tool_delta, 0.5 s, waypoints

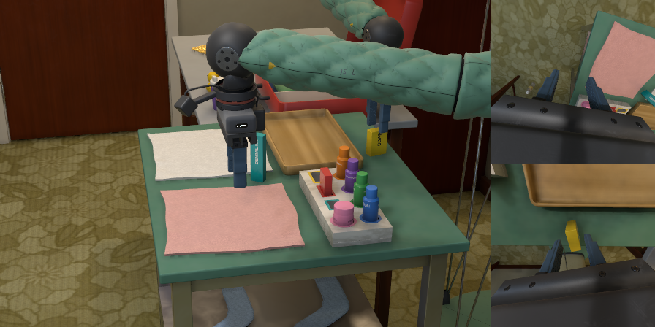R 295 728 1739, 0 100 0, -40 0 91, 40. L -21 592 1213, 0 100 0, -17 0 98, 50. Camera 805, 0 43 90, 100 1 0

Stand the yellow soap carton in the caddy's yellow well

R500501536 L500500500500500500500
